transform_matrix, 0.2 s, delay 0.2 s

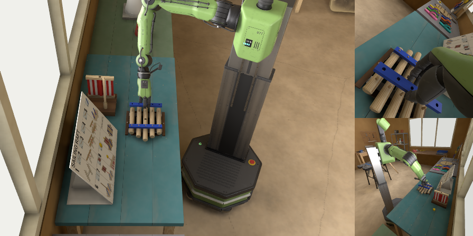R 335 -416 92, 1 -2 -100, 89 45 0, 15, tips 14 29 125, 23 60 125, 6 59 126, -11 43 56. Base. Camera 1632 145 1482, -66 -20 -72, -37 93 8
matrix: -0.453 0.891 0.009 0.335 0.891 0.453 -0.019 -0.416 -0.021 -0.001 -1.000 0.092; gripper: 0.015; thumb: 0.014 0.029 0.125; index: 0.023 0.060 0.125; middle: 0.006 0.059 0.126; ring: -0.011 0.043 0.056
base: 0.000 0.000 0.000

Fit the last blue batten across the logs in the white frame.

matrix: -0.453 0.892 0.009 0.335 0.891 0.453 -0.019 -0.417 -0.021 -0.001 -1.000 0.054; gripper: 0.001; thumb: 0.016 0.043 0.122; index: 0.022 0.053 0.123; middle: 0.006 0.052 0.123; ring: -0.010 0.043 0.056
